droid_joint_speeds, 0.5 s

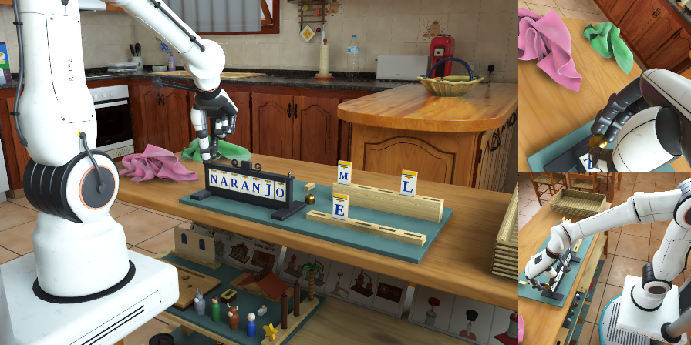R joints -5 -5 125 24 35 -59, 544 122 129, 0 1 -100, 86 51 0, 15, tips 21 46 176, 34 83 178, 8 83 177, -14 60 80, -31 59 72. Torso joints 395. Camera -351 -651 425, 79 54 -29, 56 -83 -1

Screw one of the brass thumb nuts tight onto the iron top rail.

[-0.20, -0.08, 0.08, -0.98, -0.24, 1.67, 1.00, 0.000, 0.000, 0.000, 0.000, 0.000, 0.000, 0.000, 0.000, 0.000, 0.000, 0.000, 0.000, 0.000, 0.000, 0.000, 0.000]
